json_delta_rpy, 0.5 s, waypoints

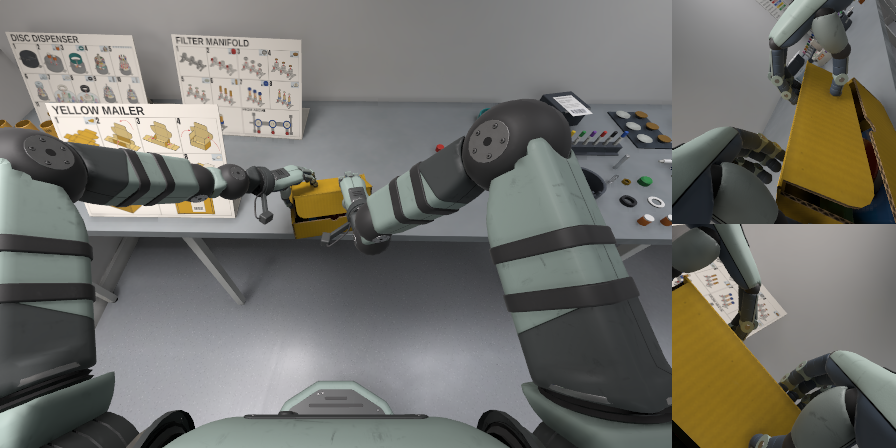R 589 -22 932, 58 11 -81, 79 14 59, 36, tips 11 14 104, 17 62 105, 3 62 105, -11 61 102. L 603 85 915, 21 -25 -94, -59 73 -33, 67, tips 13 2 104, 17 -79 105, 3 -77 105, -11 -73 102. Base. Head 0 55. Camera 127 1 1466, 57 0 -82, 0 -100 0

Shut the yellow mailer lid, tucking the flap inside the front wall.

{"right": {"position": {"x": 0.7, "y": 0.9, "z": -0.4}, "rotation": {"roll": 0.0, "pitch": 0.0, "yaw": -0.1}, "grip": 0.25, "thumb": {"thumb_x": 1.9, "thumb_y": 7.4, "thumb_z": -0.4}, "index": {"index_x": 0.0, "index_y": -2.6, "index_z": -0.5}, "middle": {"middle_x": 0.0, "middle_y": -2.0, "middle_z": 0.0}, "ring": {"ring_x": 0.2, "ring_y": -0.7, "ring_z": 0.3}}, "left": {"position": {"x": -3.3, "y": 2.7, "z": -8.4}, "rotation": {"roll": -13.0, "pitch": -10.3, "yaw": 0.8}, "grip": 0.81, "thumb": {"thumb_x": -0.1, "thumb_y": -0.7, "thumb_z": 0.1}, "index": {"index_x": 0.9, "index_y": 1.2, "index_z": 0.2}, "middle": {"middle_x": 0.0, "middle_y": -0.2, "middle_z": 0.0}, "ring": {"ring_x": 0.0, "ring_y": 0.2, "ring_z": 0.0}}, "head": {"pan": 0.0, "tilt": -0.1}}
